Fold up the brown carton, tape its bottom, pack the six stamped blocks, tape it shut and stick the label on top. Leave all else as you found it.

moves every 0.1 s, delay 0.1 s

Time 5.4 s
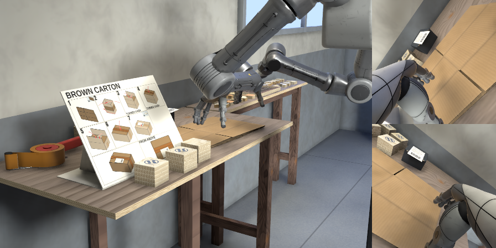C513 R567586729500600500423500563104t509490633i525612635m507613635r489613631e667563690 L523595674489598481573495432104t509510633i525388635m506387635r489387631e523538581

L432496487499485509500e471460506
L445492488500488508500e479468505
L461492491500492506500e486478503
L478494494500495503500e493487502
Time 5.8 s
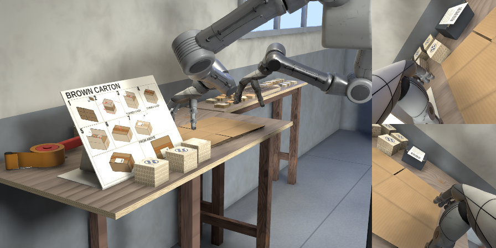C513 R567586728500600500423500563104t509490633i525612635m507613635r489613631e667563690 L495594669482595476585503448104t509510633i525388635m506387635r489387631e510521584

hold
L500498499
hold
hold
hold
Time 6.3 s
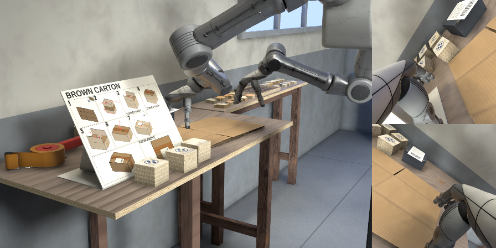C513 R567586728500600500423500563104t509490633i525612635m507613635r489613631e667563690 L492593668481595475587504450104t509510633i525388635m506387635r489387631e508518584

hold
hold
L502498499
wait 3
R500499501500496501500 Lt501496501i500504501m500504500r500504500
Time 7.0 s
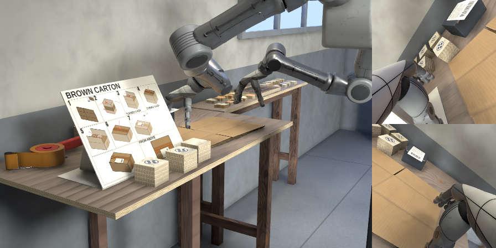C513 R567586728500600500423500563104t509490633i525612635m507613635r489613631e667563690 L492593668481595475587504450104t509510633i525388635m506387635r489387631e508518584

R499500502500492501500 Lt501493501i500507501m500507500r500507500
R497500505500488502500 Lt501491500i500509500m500510500r500510500
R496501506500484503500 Lt502490500i500510500m500510500r500510500
R496500507500482503500 Lt502490500i500510500m500511500r500511500
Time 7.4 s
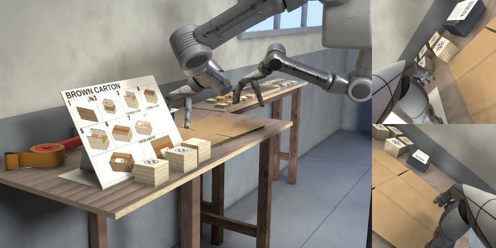C513 R566586729499600500416499555104t509490633i525612635m507613635r489613631e669562693 L492593668481595475587504450092t510503634i525396636m506395635r489394631e508518584

R496501507500481503500 Lt502490500i500510500m500511500r500511500
R495501508499481503500 Lt502490500i500510500m500511500r500511500
R495501507499482503500 Lt500499500i500498500m500501500r500505500
R495500507499482503500 Lt500492500i500503500m500502500r500504500
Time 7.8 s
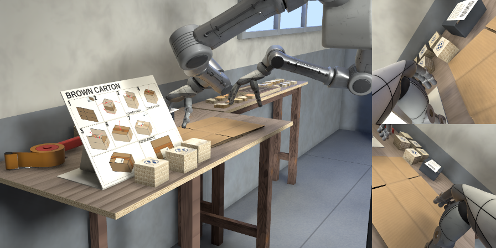C513 R564587733496600499405496530104t509490633i525612635m506613635r489613631e673557704 L492593668481595475587504450065t512490634i525409636m506409635r489408631e508518584

R496501507499482503500 Lt500499500i500501500m500502500r500501500
R495500508500481504500 Lt501497500m500505500r500503500
R495500507500481504500 Lt500499500i500503500
R495500507499482503500 Li500504500
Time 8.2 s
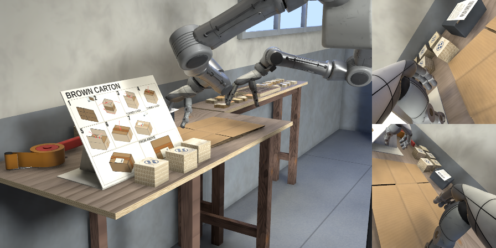C513 R561588736492600497400492503104t509490633i525612635m506613635r489613631e674550715 L492593668481595475587504450059t513486634i525410636m506412635r489412631e508518584

R495500507499482503500 Lt500496500i500501500m500501500
R495500508499482503500 Lt501486498i500506499m500505499
R496500508499482503500 Lt500500499i500501500m500501500
R495500507500481503500 Lt499504500m500499500
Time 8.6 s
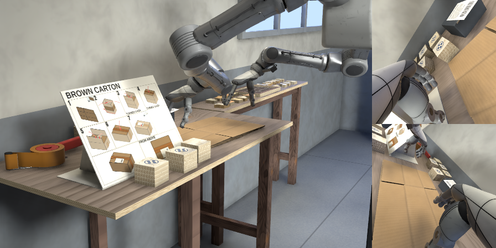C513 R559589739489599494403488477104t509490633i525612635m506613635r489613631e672542725 L492593668481595475587504450050t513481634i525414636m506415635r489413631e508518584

R495500507500481503500 Li500498500
R495500507499482502500
R494500507499482502500
R494500507500482503500
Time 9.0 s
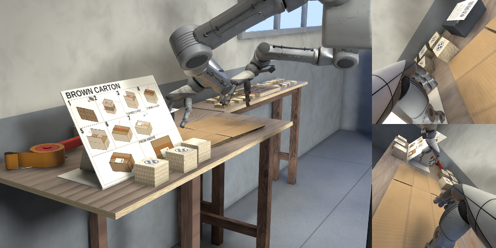C513 R557589742488599490414485451104t509490633i525612635m506613635r489613631e664535732 L492593668481595475587504450054t513484634i525414636m506414635r489413631e508518584

R495500506500483503500
R496499505500486502500
R497499503500490501500
R499499501500494500500
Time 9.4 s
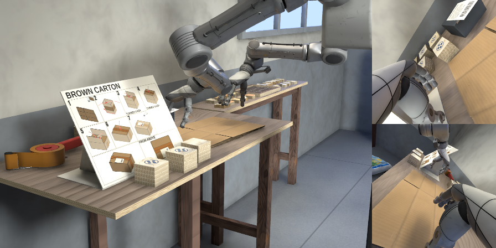C513 R554590745486598487429481432104t509490633i525612635m506613635r489613631e654531734 L492593668481595475587504450054t513484634i525414635m506414635r489413631e508518584

hold
hold
hold
hold
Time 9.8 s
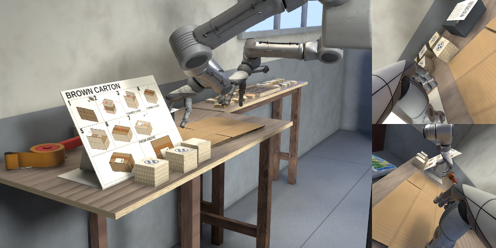C513 R554590745487598486433481428104t509490633i525612635m506613635r489613631e651530735 L492593668481595475587504450054t513484634i525414635m506414635r489413631e508518583

hold
R501498498
hold
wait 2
R500507499500501500500 L500508501501501501500
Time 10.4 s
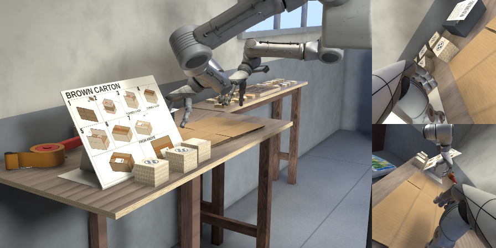C513 R554590745487598486433481428104t509490633i525612635m506613635r489613631e652530735 L492593668481595475587504450054t513484634i525414635m506414635r489413631e508518583

R500516499 L500517503
R500526498500501500500 L500526504500501500500
R500530498 L500530505
R500527498500501500500 L500527504501501500500e509511510
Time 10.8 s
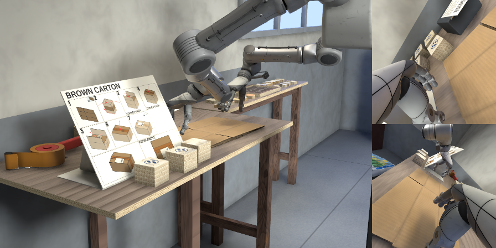C513 R554598745487598486432481429104t509490633i525612635m506613635r489613631e650532733 L492601670481595476586504449054t513484634i525414635m506414635r489413631e510521585

R500518498501501500500 L500519501501501500500
R501512498 L501513500
R501510498 L501510499
R500507498 L501508499
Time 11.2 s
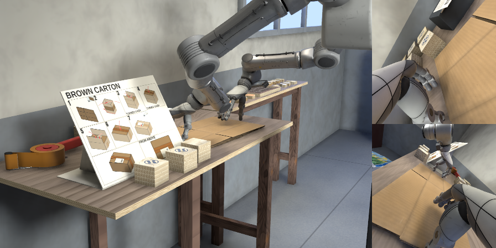C513 R554606745487598486432481430104t509490633i525612635m506613635r489613631e646535730 L492610671480595476585505448054t513484634i525414635m506414635r489413631e513525588

R500504499 L501505500
R500502499 L501505499
hold
Li501499500
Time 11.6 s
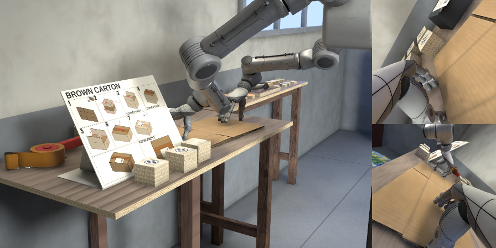C513 R554608745487598486432481430104t509490633i525612635m506613635r489613631e645535729 L492610671480595477585505448055t513485634i524414635m506414635r489414631e514526588

R500499500
L501504499
R498497497 L503503501
R497496495 L505502503t500499501i502499501
R496497494 L506501505
R497498494 L506502505
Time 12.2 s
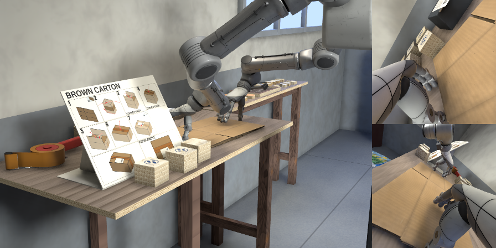C513 R553608744487598486431481430104t509490633i525612635m506613635r489613631e645535729 L492610671480595476585505448055t513485634i524414635m506414635r489414631e514526589

R497497495499500501500 L505502504t500499500
R498496496498500503500 L505502503
R499492498494500506500t501507502 L505502502501501499500i502500500
R500488499490500510500t501509503 L505502502502501498500
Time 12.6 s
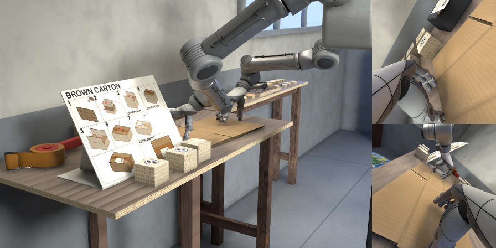C513 R552607743485598485432479430104t508483631i525612635m506613635r489613631e645536728 L493610673480595476586505448055t513485635i524413636m506414635r489414631e515527590

R501487500489500511500t502512504 L504502502503500497500
R502488499489500511500t502514505 L503502502504500497500
R502488499490500510500t502516505 L503502501505500496500t500499499
R502488499490500509500t502518506 L503501501506501495500t500499499
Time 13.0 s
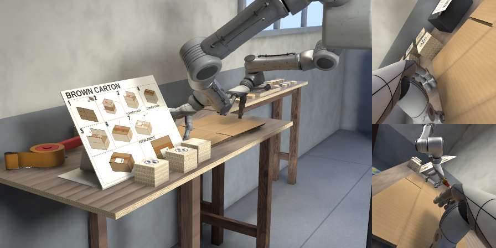C513 R552602743472592472436461434104t508481630i525612635m506613635r489613631e645536728 L493610673482596479586505449055t513485634i524413636m506414635r489414631e514527589

R501490499490500509500t503519506 L504501501506501495500
R501492499492499508500t503520506 L504501501506500494500i503501500
R499495496497499503500t503522506 L503501501507500494500e498499493
R496497493502500498500t503523506 L503501501508501493500
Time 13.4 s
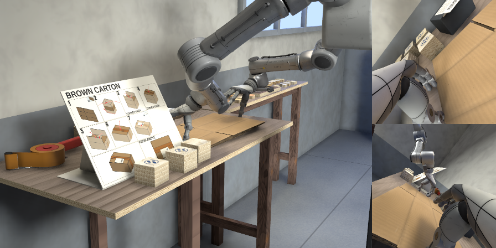C513 R553598744462584462441446440104t508483630i525612635m506613635r489613631e644536728 L493610673488598487586503449055t513484634i524413636m506414635r489414631e513527584

R495498492504500496500t503524506 L504501502507501494500i503502499
R495496492504500496500t503525506 L505501502505501495500
R496491493t504526507 L505501503503501496500t500500501
R497486494t504528507 L505501503503501497500i502502500
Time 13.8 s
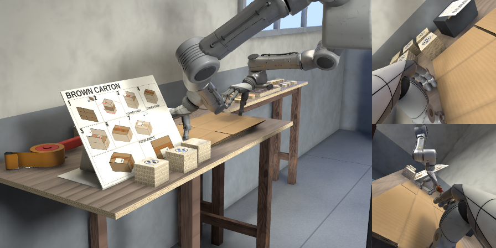C513 R553597744467588467438453437104t508484631i525612635m506613635r489613631e647536729 L493611672495600495586502449054t513484633i525413635m506414635r489414631e512526579

R497482495t504528507e502495505 Li502502501
R497481495t504527506e501495505
R497487495t504525505e499498502
R498496495498499501500
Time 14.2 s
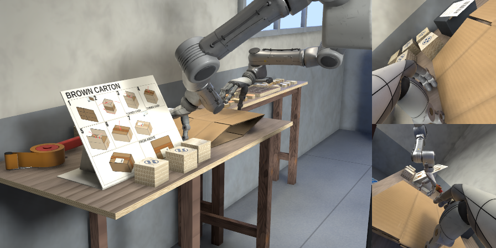C513 R552591743468589468437454437104t509491633i525612635m506613635r489613631e651534731 L493611672497600497586501449054t513484634i525413635m506414635r489414631e512526578

Rt503520503
Rt503518503
R497499494 Lt500501500
R497492494t502517503 L507501505
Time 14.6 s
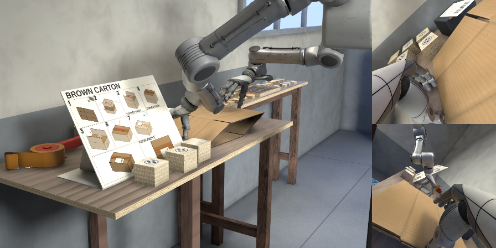C513 R552590744468589468438455436103t509493634i525612635m506613635r489613631e651534731 L493610672497600497586501449054t513484634i525414636m506414635r489414631e512526578

R497484494499500501500t502517503 L509501507i502503500
R495478493501500499500t502516503 L511500510505501496500
R495475492504500496500t502515503 L513499512509501493500
R493473490505499495500t502514503 L515497515511501491500
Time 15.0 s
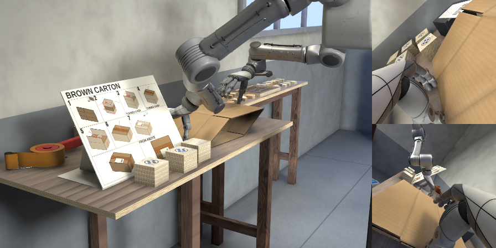C513 R552584743469590469437457436103t509493634i525612635m506613635r489613631e653533733 L494611674499600499586500449055t513485634i525414636m506414635r489414631e512527578

R494474490505499494500 L518496518512501490500e503505499
R493477490506500494500t502513503 L519495520513501490500e504506500
R493482490506500494500t502513503 L520495522512501490500i503502500e507508502
R493487490506500494500t502512503 L521495523512501490500t500500499e508509504
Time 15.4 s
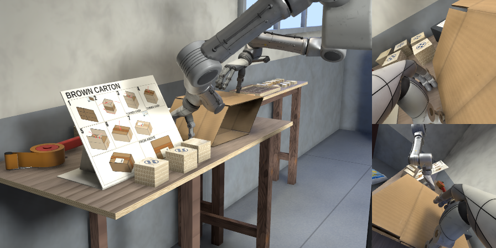C513 R550573741479595479433470432103t509493634i525612635m506613635r489613631e655528737 L500610681511598515586498449055t513485634i525414636m506414635r489414631e514529576

R494492492505500494500t502512503 L521495522512501491500
R496496493t502511502 L519496520511501492500
R497498493499499500500t501510502 L518496520509501493500
R498502495t501507501 L515497517507501494500
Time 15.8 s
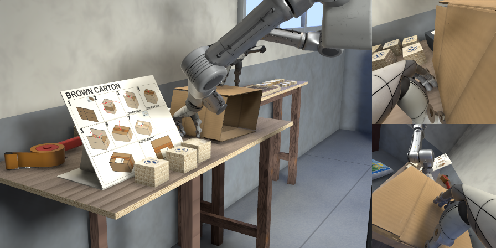C513 R548568738487598488431482430101t509495635i525612635m506613635r489613631e653524739 L507608690524593529586494449055t513485633i525414636m506414635r489414631e517533577

R498502496t500501500 L511497511506501496500i500501499
R497503495t500498500 L506498504
R496503492t500497500 L502497499i500500499
R491502487t500497499 L499494491499500501500t500500501i500499500
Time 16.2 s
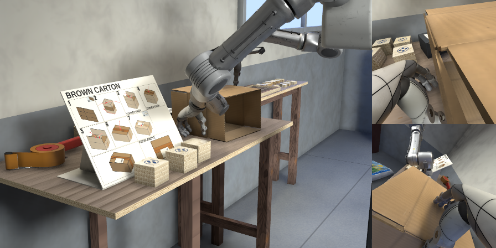C513 R547569737487598486431481430098t510498635i525612635m506613635r489613631e652525739 L512608695529589536585493448054t513485633i526416635m506414635r489414631e520536578

R486503482t500497499 L497489481497500503500e489489488
R481505475t500497499 L493482468495500504500i499499500e483482478
R477509470t500497499 L491476459493500505500i499499500e480477472
R475514468t500497499 L490473455492500506500e480474470
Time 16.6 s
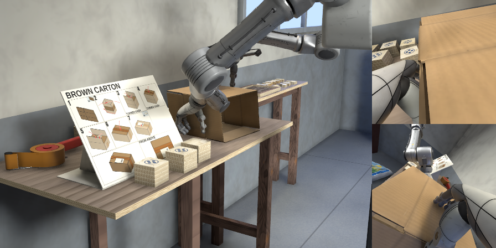C513 R541571730486598486432480430104t509493634i525612635m506614635r489613631e647527736 L510603688526591533585495448055t513485634i526414635m506414635r489414631e516532572

R476518470 L490471457492501507500i499500501e481471473
R479520473t500499500 L491465468491501507500e481469484
R482523476 L493458481491500507500e480467496
R486522481 L494451492491500506500
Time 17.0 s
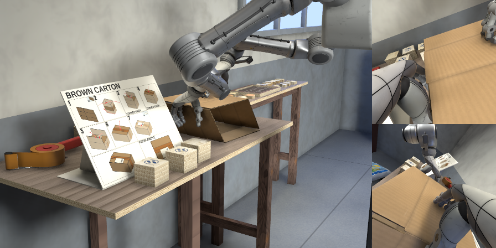C513 R531578717487598486432481430104t508487632i525612635m506613635r489613631e639531730 L506591670517596522586497448055t513485634i525414636m506414635r489414631e508521560

R490522485t501506502 L496447500491501506500
R493519489t502513505 L498453504493501505500
R497515494t502516506m500497501 L498467503494501504500
Rt503519506 L497484502496501502500e494486509
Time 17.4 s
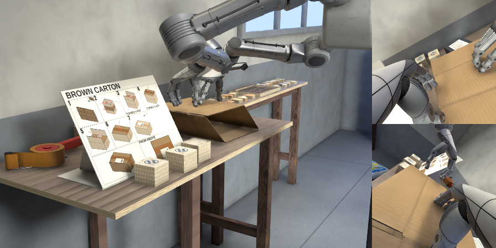C513 R526583712486598487431481430104t507478628i525613635m507615634r489613631e634533726 L503571668508599512586499449055t513485634i524414636m506414635r489414631e502508562

R500515496499500499500t503522507m500497502 Le497493505
Rt503524507m499496502
Rt504526508m499495503 L499500499
Rt504527508m499494503
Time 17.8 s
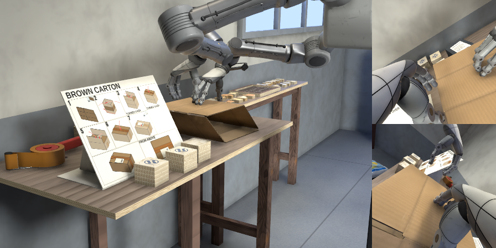C513 R526583712486598488431481430104t507479629i525613635m507616634r489613631e633533726 L503567668507599508586499448055t513485634i525414636m506414635r489414631e500505564

R499515495
Rt504528508i499498501m499493503
Rt504528508m499491503
Rt504529508m498490503
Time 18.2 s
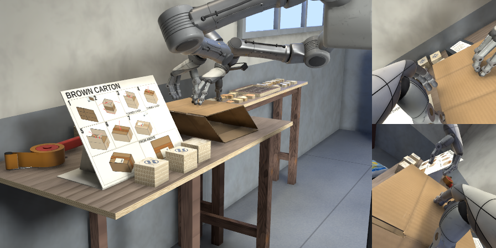C513 R525583711486598488431481430104t508481630i525614634m507617635r489613631e633533726 L503567668507599508586499448055t513485634i525414636m506414635r489414631e500505564

Rt504530508m498489503
Rt504531508m498488503
Rt505532508m498487502
Rt505534508i501499500m498486502 L498501500
Rm498484503 L496501501
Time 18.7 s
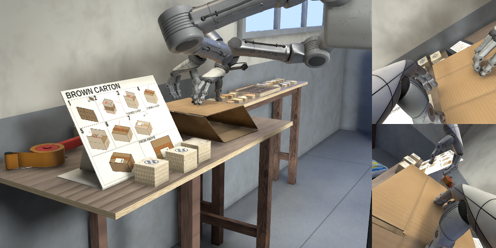C513 R525583712486598488431481430104t508482630i524612635m507618635r489613631e633533726 L503567668507599508586499448055t513485634i525414636m506414635r489414631e500505564

Rm498483503
hold
Rm498482502
Rm498481502
Rm498480502
Rt505534508m498479502
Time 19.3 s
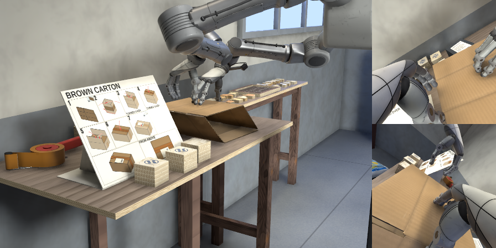C513 R525582711486598488431481430104t508482630i525611635m507617635r489613631e633533726 L502567668507599508586499448055t513485634i525414636m506414635r489414631e500505564

Rm498479502
Rm499478502
Rm499478502
Ri501501499m499478502
Rm499478502
Rm499477502
Rt505535508i501502499
hold
Ri501503498m500477502
Ri501504498
Rt505535508i501505498m500477502
Rm500476503
Ri500506497m500476502
hold
R501515497i500506497m500476502
R502513498i500501500
R504508500t505535508i500499500m500475502
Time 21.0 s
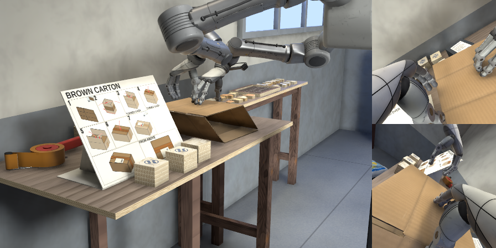C513 R525582712485598488431481430104t508482630i525613634m506614635r489613631e633533726 L502567668507599508586499448055t513485634i525414636m506414635r489414631e500505564

R508500505
R513492511 L500500499
R519483518t503520503m500484500
R523476523t501506500m500493500
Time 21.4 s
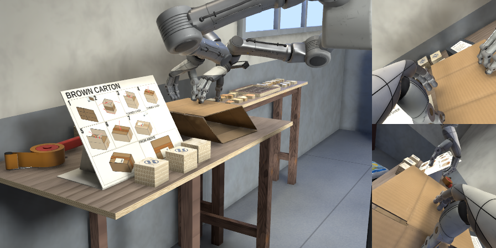C513 R528581714486598487431481430080t511507637i525612635m506596637r489613631e636533728 L501568668507599508586498448055t513485634i525414636m506414635r489414631e500505564

R526475528t497483497m500515499
R527479531t497477496m500516500
R528484532t497480496m500519498
R526488530t498489497
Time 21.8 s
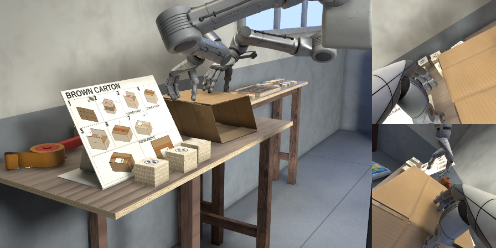C513 R538571726486598487431481430090t510501636i525612634m506602637r489613631e645528735 L502568668507599508586499448055t513485634i525414636m506414635r489414631e500505564

R521490524m500506499
R516492518e508489509
R513494514m500501500
R514495516
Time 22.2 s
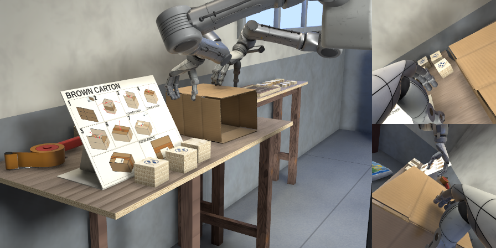C513 R547567737486598486431481430104t509490633i525612634m506612635r489613631e652524739 L502568668507599508586498448055t513485634i525414636m506414635r489414631e500505564

R519495522
R523494525
R520494521
R513496514
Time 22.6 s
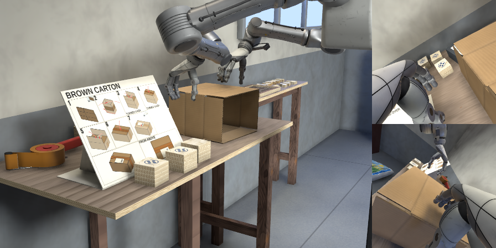C513 R554565746486598486431481430104t509490633i525612634m506612635r489613631e657521742 L502568668507599508586498448055t513485634i525414636m506414635r489414631e500505564

R506498506
hold
R500499499
hold
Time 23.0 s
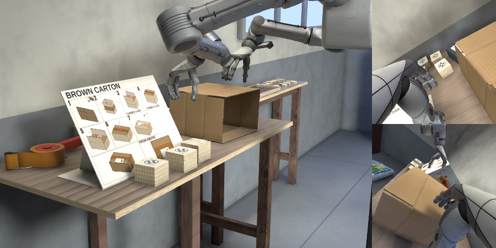C513 R557564750486598486431481430104t509490633i525612634m506612635r489613631e659520743 L502568668507599508586498448055t513485634i525414636m506414635r489414631e500505564

hold
hold
L502499499
L503498498
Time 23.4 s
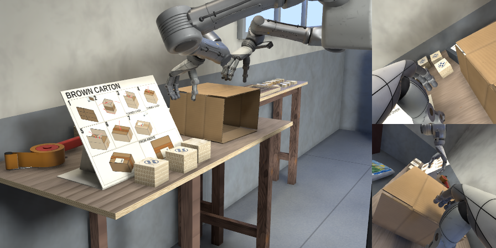C513 R557564750487598486431481430104t509490633i525612634m506612635r489613631e659520743 L502568668507599508586499448055t513485634i525414636m506414635r489414631e500505564

hold
hold
hold
R501499499499503501500t501506501i500494501m500497500r500497500 L501503502503500501500t500498499i500501499r500501500
R502499499497506503500t502510501i500490501m500493500r500493500 L502508505507501502500t500494499i500504499m500501500
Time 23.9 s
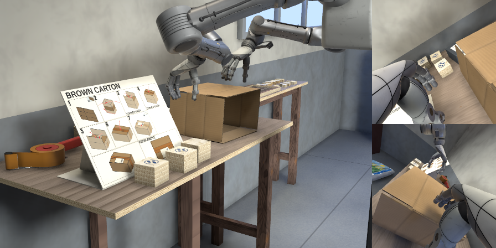C513 R557564750487598486431481430104t509490633i525612634m506612635r489613631e659520743 L502567668507599508586499448055t513485634i525414636m506414635r489414631e500505564

R503499499495510505500t502512501i500488501m500490500r500491500 L503513508511502502500t500499500i500501500
R502500499493514506500t502511500i500489500m500489500r500490500 L504516511514503503500
R502500499492515506500t502510500i500490500m500490500r500490500 L505519512516503503500m500501500e515529491
R502500499492515507500t502510500i500490500m500490500r500489500 L505520513517503503500e518532491
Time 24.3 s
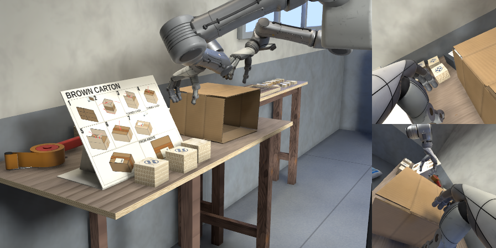C513 R557564750479596482424472442081t511503634i525599636m506602635r489603631e665523741 L503572672504598522584509447051t513483634i525416635m506415635r489414631e504513561

R502501499493515507500t502510500i500490500m500490500r500489500 L504520513518502503500e522535491
R502501499493515507500t501504500i500496500m500489500r500489500 L505520513518502504500
R502500499493515507500t501503500i500496500m500495500r500495500 L505520513518503504500
R503501499493515507500t500499500i500499500m500501500r500496500 L504520513518503503500
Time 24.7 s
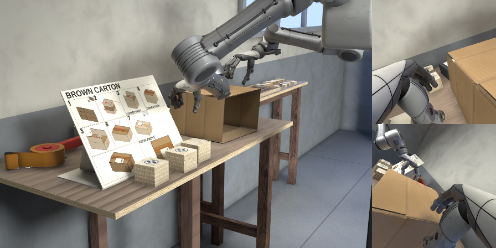C513 R557564750465591477416459464057t513514634i525587636m506589635r489589631e674529736 L504580679500590544581526448052t513483634i525415635m506415635r489415631e512526557

R502500499493516507500t500507500i500494500m500499500 L504520513517503503500
R502501498492516507500t500501500i500499500r500499500 L504519512516503503500e543542502
R502500498492515507500t500502500i500498500m500499500 L504516510514502503500e540536504
R502501498493515507500t500499500i500501500m500498500 L503513505510501502500e532527505
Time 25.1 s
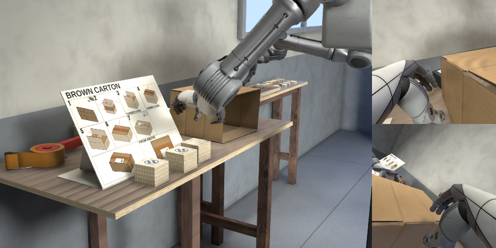C513 R557564750452584477415448489051t513518634i525583636m506586635r489585631e682536729 L506588686499577564577542452052t513483634i525415635m506415635r489415631e527543556

R502501498493515507500i500501500 L502508502e519515503
R501501497493515507500 Le508506502
R501501497493515506500
R501501497493515506500
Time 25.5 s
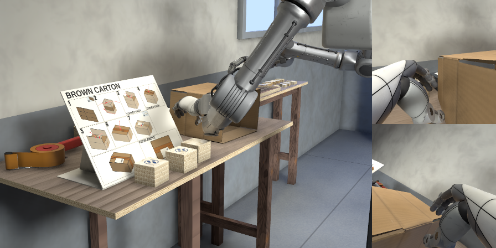C513 R558564749439577480421440514051t513517634i525584636m506585635r489586631e687544720 L507592688498571570576547455052t513483634i525415635m506415635r489415631e536550557

R501501497493515507500
R501503497493516507500
R501506497493516507500
R501511497493515506500
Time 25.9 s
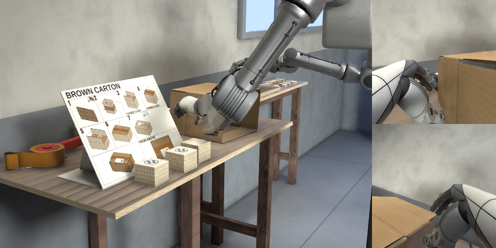C513 R558564749429569487432437537051t513517634i525584636m506584635r489586631e686555704 L507592688498571570576547455052t513483634i525415635m506415635r489415631e536550557

R501522497494514506500
R500533497495513505500 L500499499
R500543498496509503500
R500548499
